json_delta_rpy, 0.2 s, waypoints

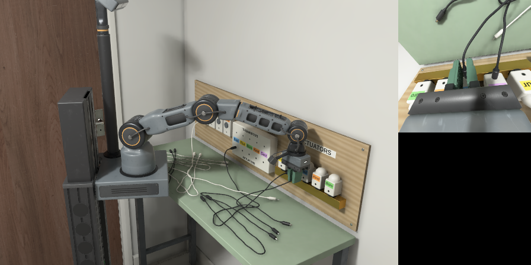R 651 -217 151, 3 1 -100, -43 90 0, 12. Base. Camera 158 -1516 837, 10 93 -35, 99 -10 0

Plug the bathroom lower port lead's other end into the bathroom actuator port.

{"arm": {"position": {"x": 10.8, "y": 5.4, "z": 0.6}, "rotation": {"roll": 0.0, "pitch": -0.1, "yaw": 0.0}, "grip": 0.00}}
